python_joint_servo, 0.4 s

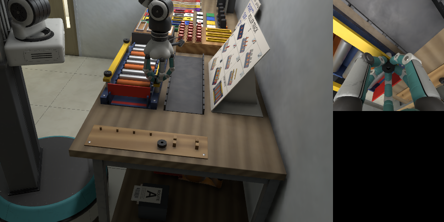R joints 33 25 106 -1 49 93, 492 -281 893, -1 -1 -100, -58 -81 1, 23, tips 0 -20 146, 18 -6 145, 11 16 145, -12 16 146, -18 -6 146. Torso joints 609. Base. Camera 221 -1242 1425, 26 78 -56, 96 -27 6
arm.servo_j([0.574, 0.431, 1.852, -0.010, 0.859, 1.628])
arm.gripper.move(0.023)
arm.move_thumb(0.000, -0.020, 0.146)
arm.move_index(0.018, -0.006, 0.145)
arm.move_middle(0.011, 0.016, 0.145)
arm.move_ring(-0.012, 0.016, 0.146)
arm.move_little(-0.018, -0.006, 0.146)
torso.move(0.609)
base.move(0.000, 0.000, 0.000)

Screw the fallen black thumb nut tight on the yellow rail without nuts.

arm.servo_j([0.575, 0.427, 1.851, -0.006, 0.864, 2.492])
arm.gripper.move(0.008)
arm.move_thumb(0.000, -0.004, 0.138)
arm.move_index(0.001, 0.002, 0.135)
arm.move_middle(0.001, 0.002, 0.135)
arm.move_ring(-0.001, -0.005, 0.133)
arm.move_little(0.003, 0.000, 0.133)
